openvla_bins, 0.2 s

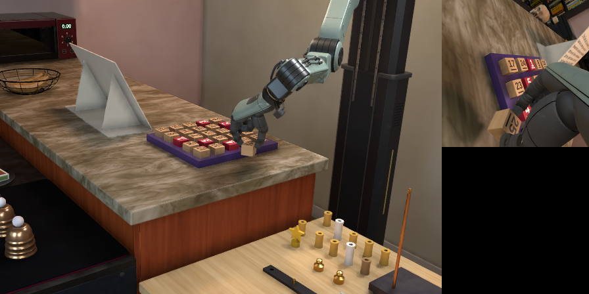R 83 -14 1587, 8 78 62, -94 -15 31, 17, tips 19 32 149, 20 83 150, 8 54 78, -13 50 70. Base. Camera 585, 4 -94 -33

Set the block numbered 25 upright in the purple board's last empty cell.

127 118 134 129 104 119 5 128 128 128 128 128 128 128 128 128 128 128 128 128 128 128
